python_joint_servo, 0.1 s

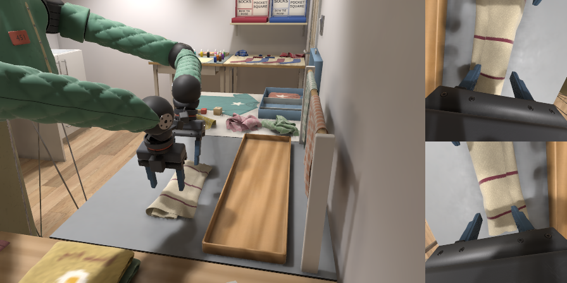R joints 91 62 -114 115 -93 57 -33, 664 -304 59, 3 24 -97, 99 -11 0, 65. L joints 70 19 -87 100 -106 75 -15, 680 -157 59, -2 -25 -97, -100 10 0, 65. Torso joints 714. Base. Camera 875 -1063 494, -11 92 -38, 99 12 -1
right.servo_j([1.590, 1.091, -1.992, 2.012, -1.615, 0.994, -0.573])
right.gripper.move(0.065)
left.servo_j([1.221, 0.334, -1.527, 1.751, -1.852, 1.313, -0.265])
left.gripper.move(0.065)
torso.move(0.714)
base.move(0.000, 0.000, 0.000)

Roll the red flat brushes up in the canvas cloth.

right.servo_j([1.579, 1.092, -1.993, 2.013, -1.634, 0.977, -0.569])
left.servo_j([1.215, 0.335, -1.533, 1.753, -1.872, 1.303, -0.262])
